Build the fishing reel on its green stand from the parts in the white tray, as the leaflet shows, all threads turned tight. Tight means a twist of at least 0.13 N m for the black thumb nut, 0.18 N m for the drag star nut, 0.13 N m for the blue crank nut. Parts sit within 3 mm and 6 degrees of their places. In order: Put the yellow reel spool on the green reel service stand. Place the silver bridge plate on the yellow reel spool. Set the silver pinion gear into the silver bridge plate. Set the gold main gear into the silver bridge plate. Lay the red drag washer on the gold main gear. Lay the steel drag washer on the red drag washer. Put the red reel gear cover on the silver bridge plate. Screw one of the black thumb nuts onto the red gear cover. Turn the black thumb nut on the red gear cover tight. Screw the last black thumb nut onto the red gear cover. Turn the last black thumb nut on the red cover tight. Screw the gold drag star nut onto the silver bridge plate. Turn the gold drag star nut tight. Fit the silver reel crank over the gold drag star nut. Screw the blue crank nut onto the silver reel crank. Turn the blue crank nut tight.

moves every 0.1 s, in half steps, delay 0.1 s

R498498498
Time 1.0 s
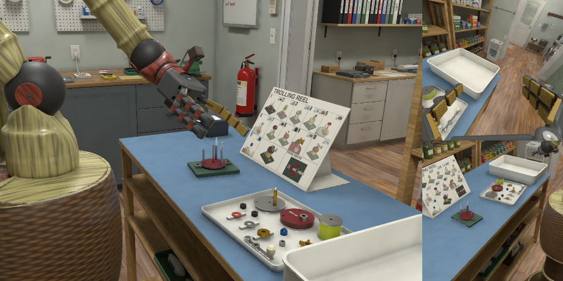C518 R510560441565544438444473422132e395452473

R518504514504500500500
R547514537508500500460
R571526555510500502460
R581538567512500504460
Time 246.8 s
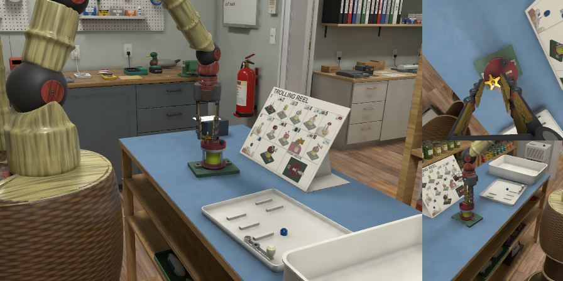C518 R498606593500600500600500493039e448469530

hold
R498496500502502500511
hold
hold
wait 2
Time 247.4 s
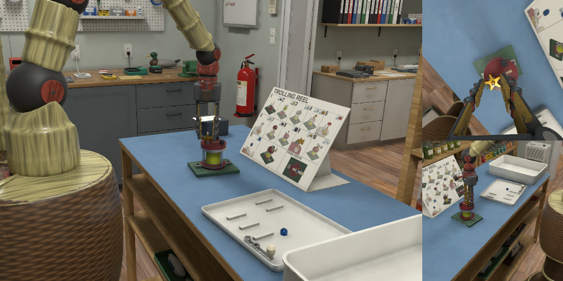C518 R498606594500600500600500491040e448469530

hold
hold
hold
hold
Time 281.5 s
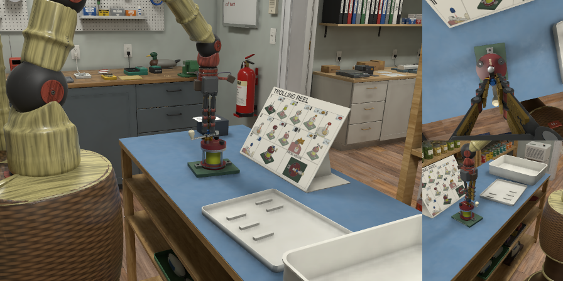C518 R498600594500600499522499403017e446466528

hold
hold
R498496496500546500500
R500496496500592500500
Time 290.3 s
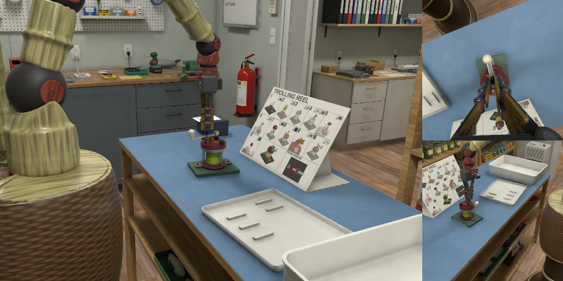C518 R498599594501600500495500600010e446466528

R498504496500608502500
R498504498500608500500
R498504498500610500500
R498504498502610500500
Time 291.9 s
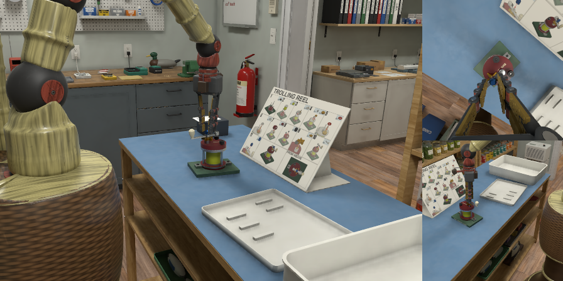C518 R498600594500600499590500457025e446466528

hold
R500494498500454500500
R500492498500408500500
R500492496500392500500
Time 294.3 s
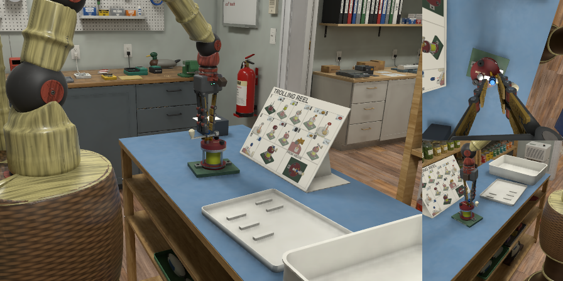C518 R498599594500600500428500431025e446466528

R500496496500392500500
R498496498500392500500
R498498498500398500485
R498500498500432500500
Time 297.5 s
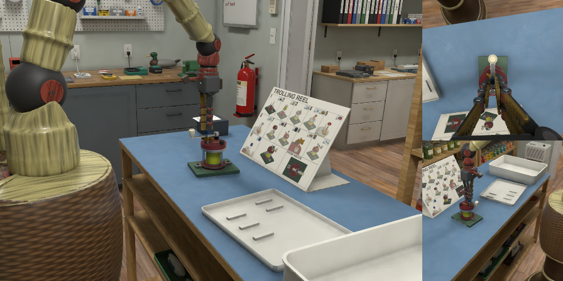C518 R499599594501600499475501597011e446466528

R498504498502612500500
R498504498500612500500
R498504498500612500500
R498504498502612500500
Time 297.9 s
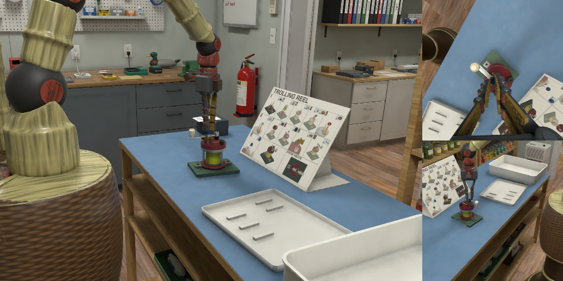C518 R498599594500600499554501584011e446466528

R498504498502610500500
R498504498500610500500
R498504498500612500500
R498504498502612500500
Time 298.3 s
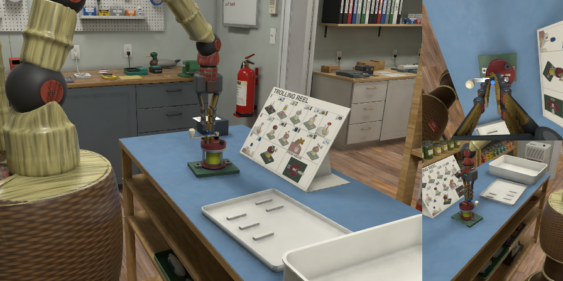C518 R498599594500600499598500518011e446466528

R498504498502604500514
R498504496500570500500
R498504496500530500500
R498504496500508500500
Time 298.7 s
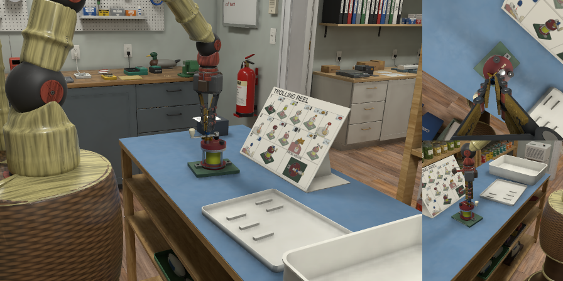C518 R498599594500600499591500458013e446466528

hold
R500496498
hold
hold
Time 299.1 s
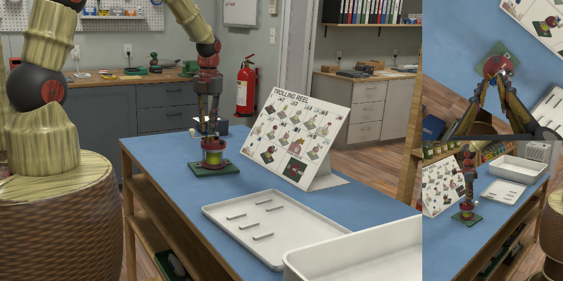C518 R498600594500600499590500456025e446466528

hold
hold
R500496496500456500500
R500496492500410500500
R500496492500392500500
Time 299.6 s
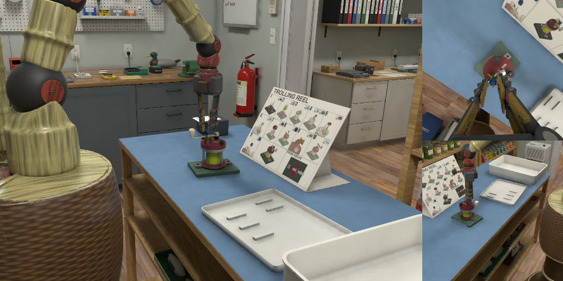C518 R498600594500600499595500468025e446466528

R500496496500392500500
R500496498500392500500
R500496498500390500500
R500496498500390500500
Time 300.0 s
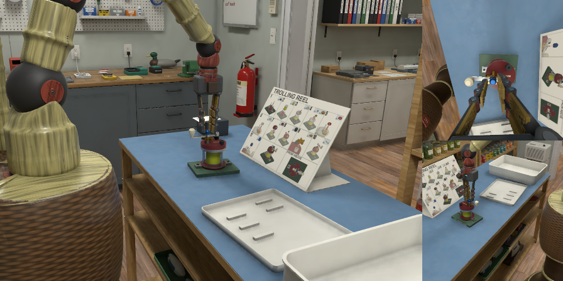C518 R498600593500600499588500547025e446466528

R502496498500390500500
R502496498500392500500
R500496498500392500500
R498496500500390500500
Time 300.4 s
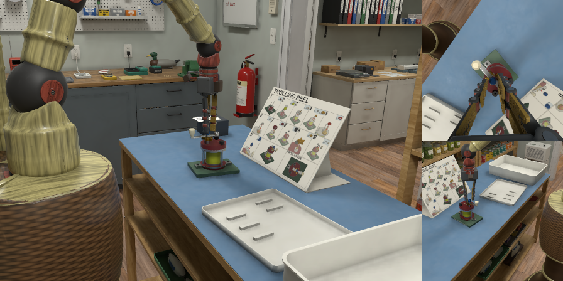C518 R499600593500600499526500597025e446466528

R498496500500390500500
R500496500500392500500
R500496498500392500500
R498498498500392500500
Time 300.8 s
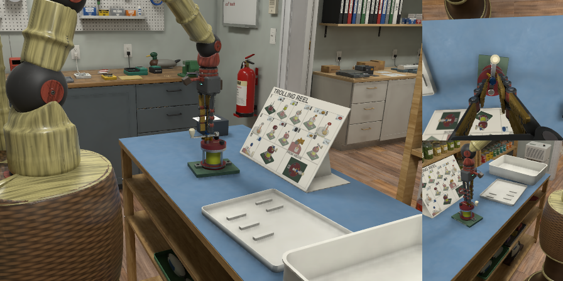C518 R499600594500600500447500585025e446466528

R498498498500392500500
R498496498500390500500
R498496498500390500500
R496496498500392500500
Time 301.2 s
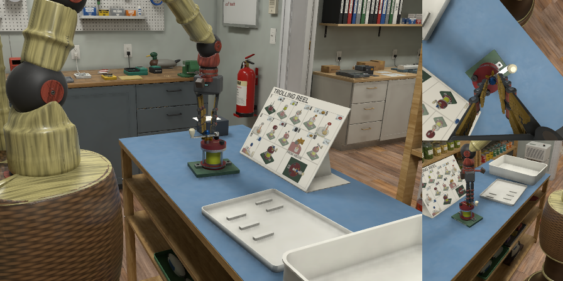C518 R499600594500600500402500519025e446466528

R496496498500392500500
R498496496500390498500
R498496496500390498500
R498496496500392500500
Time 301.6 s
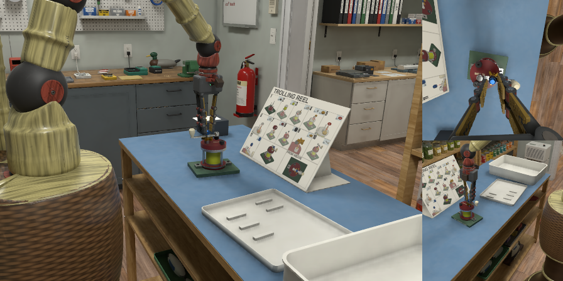C518 R498600594500600500419500441025e446466528

R498496496500392500500
R498498494500390500500
R498498494500390500500
R500496496500392500500
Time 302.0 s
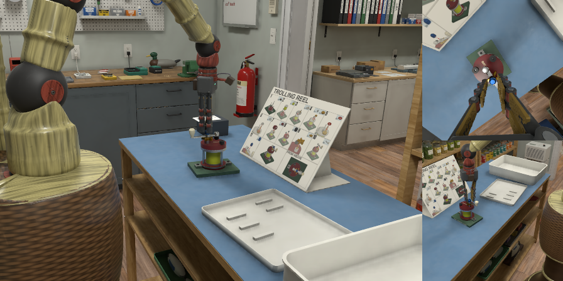C518 R498600594500600500488500401025e446466528

R500496496500398500485
R500498496500434500500
R498500496500472500500
R498500496
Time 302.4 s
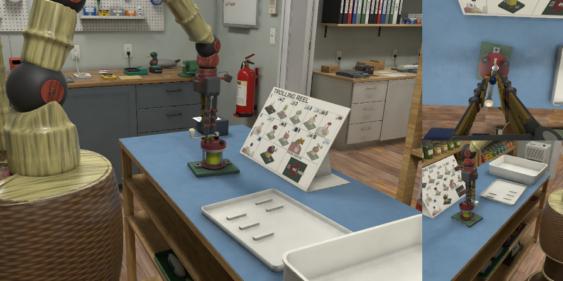C518 R498600594500600499554499416025e446466528

hold
hold
hold
hold
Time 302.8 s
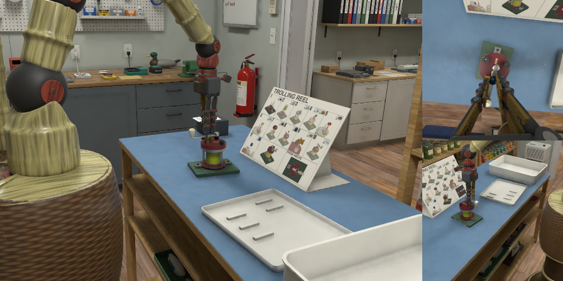C518 R498600593500600499556499417018e446466528

R500496498500546500500
R500496500500594500500
R500496500502612500500
R500496500502612500500
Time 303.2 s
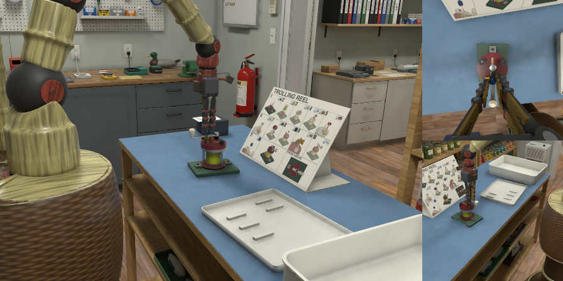C518 R498600594500600499525499403017e446466529

R500496498500612500500
R500496498500614500500
R502496498500614500500
R502496498500614500500
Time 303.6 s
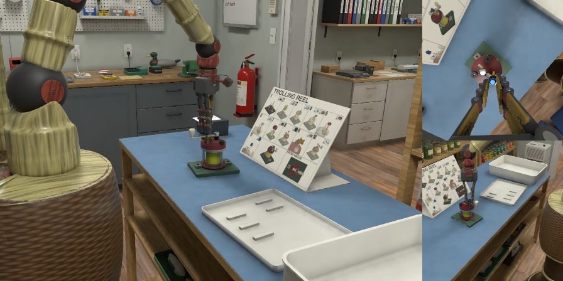C518 R498600594500600500444500417017e446466529

R502496496502614500500
R502496496502612500500
R500496496500612500500
R500496496500614500500
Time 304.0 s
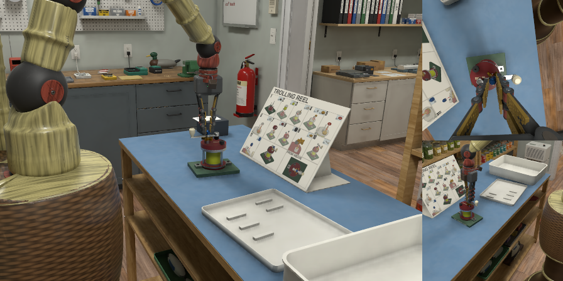C518 R498601594500600500401500487017e446466528

R500496494500614500500
R500496494500614500500
R500496494500614500500
R498496494500612500500
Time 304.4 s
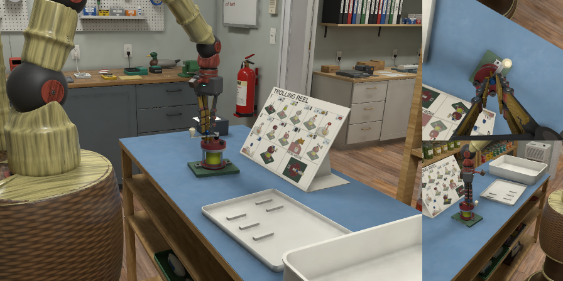C518 R499601594501600500425501567017e446466529

R498496494502612500500
R498496494502614500500
R496496494502614502500
R498496496500614502500
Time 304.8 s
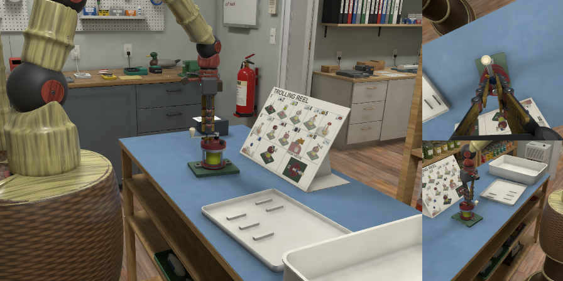C518 R499601594501600500500500600017e446466528

R500496496500614500500
R500496494500614500500
R498496494500614500500
R498496494500610500500
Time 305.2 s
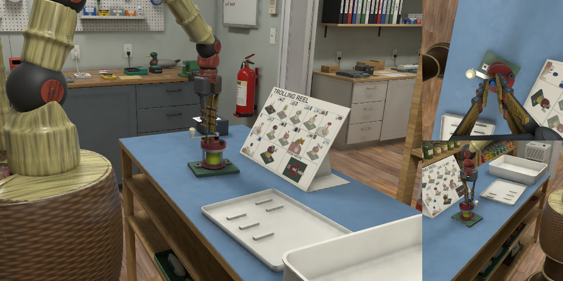C518 R498601594500600499575500566017e446466528

R498496492500588498500
R498496492500562500500
R498496494498538500500
R498496494498522500500
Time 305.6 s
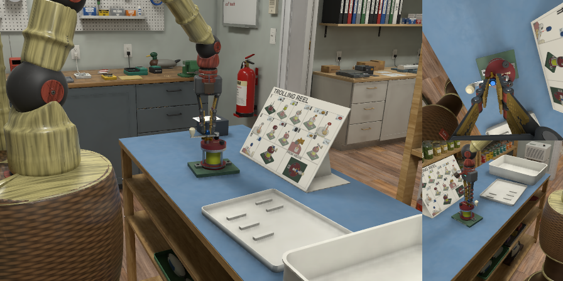C518 R498601594500600500600500507017e446466528

R498496494500512500500
R498496494500506500500
R498496494500504500500
hold
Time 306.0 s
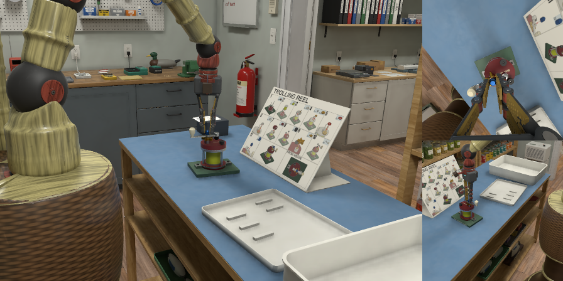C518 R498601594500600500600500495016e446466528

hold
R498496494498500500510
R498496494498500500509
hold
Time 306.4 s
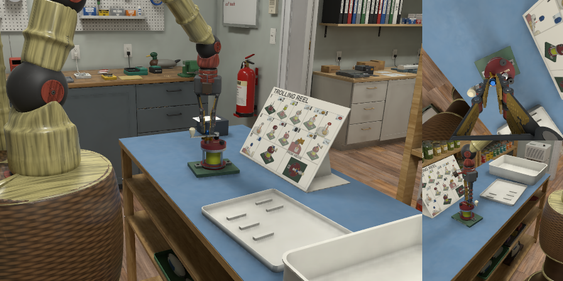C518 R498601594500600500600500494016e446466528

hold
hold
hold
R500490498
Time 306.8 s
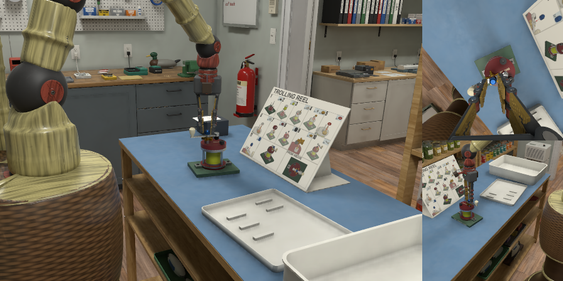C518 R498600593500600499600500494026e446466528

R500472498
R500452498500500500535
R498436498
R498430496
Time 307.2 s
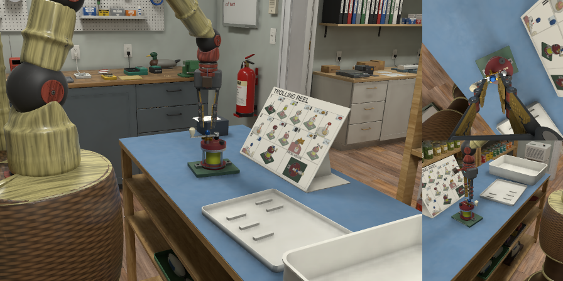C518 R498594593500600499600500494026e445464527

R498430496
R500436498
R500446498
R500460498
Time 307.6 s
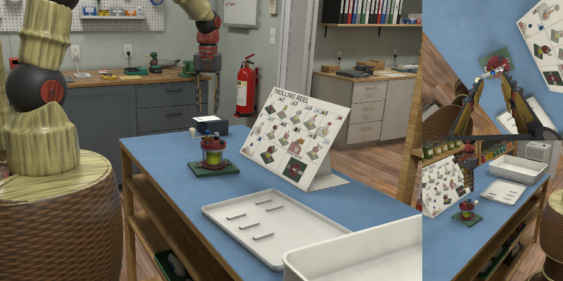C518 R498580593500600499600500494048e441458522

R500474498
R500486496
hold
hold
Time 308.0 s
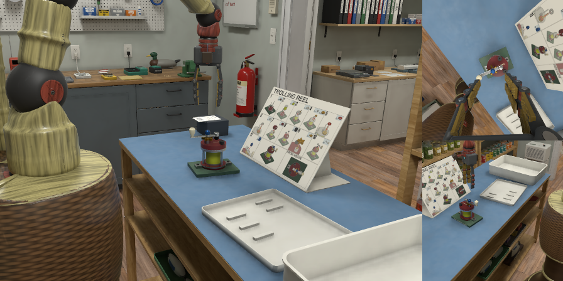C518 R498576593500600499600500494061e440457521

hold
R498508498500486500468
R498518498500474500500
R500526496500468500500
R500524496502468500500
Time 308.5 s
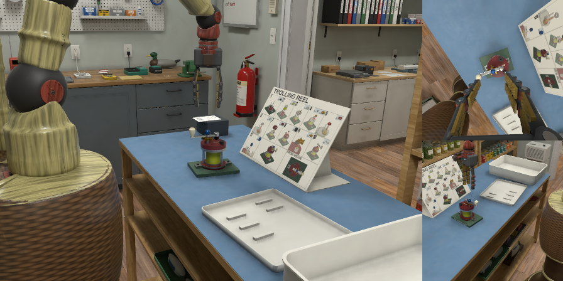C518 R498578593500600499600500504060e441458521

R500524496502468500500
R500524496500468500500
R500526496500468500500
R500526498500468500500
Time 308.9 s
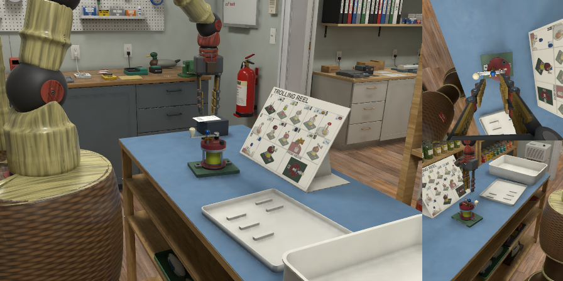C518 R498584593500600499596500528030e442460523

R500524498500468500500
R500524498502468500500
R500524498502468500500
R500524496500470500500
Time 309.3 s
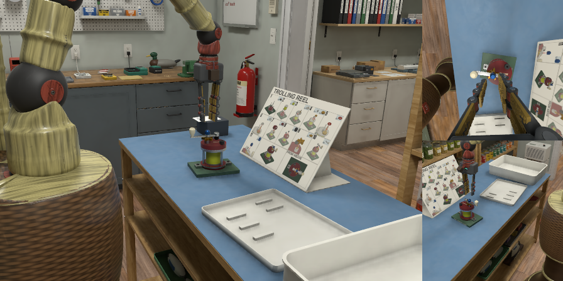C518 R499591593500600499586501551029e444462525

R498518496500476498500
R498512498500482498500
hold
R500498496
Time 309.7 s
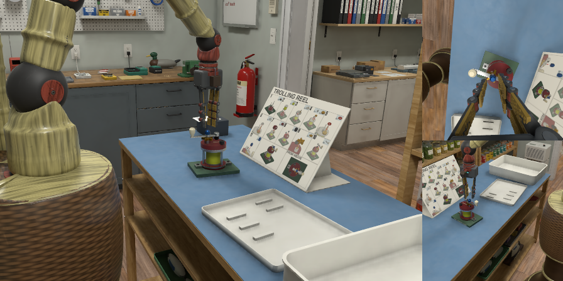C518 R499595593500600499575500566029e445464527

hold
hold
R500510496
R500522498
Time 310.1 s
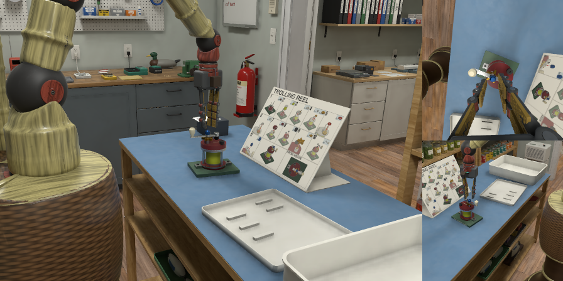C518 R499596593501600499575500566029e445464527

R498522498
R500510498
R498504496
R498500496
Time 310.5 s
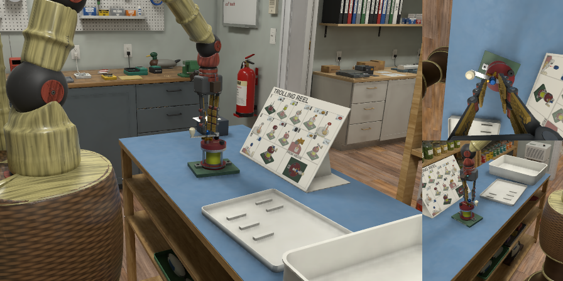C518 R499600593500600499575500566029e446466528

hold
R500496498502500500481
hold
hold
